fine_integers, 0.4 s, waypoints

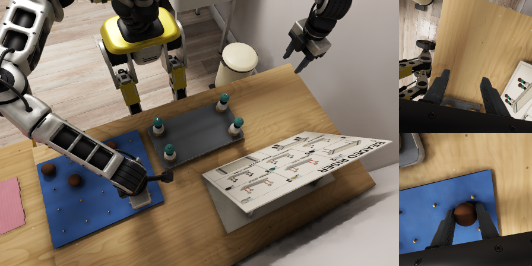R 533 -213 15, 0 0 -100, 100 -1 0, 35. L 377 370 175, 0 0 -100, 100 4 0, 53. Base. Camera 682 -173 740, -32 26 -91, 42 90 11
53297,-21261,1466,-22315,-22078,-6,3484,37663,37021,17539,-21741,-22672,17,5254,0,0,0

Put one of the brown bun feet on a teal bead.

53257,-20995,4658,-22170,-22223,-6,2785,37684,37049,17558,-21740,-22673,17,5254,-5,0,0
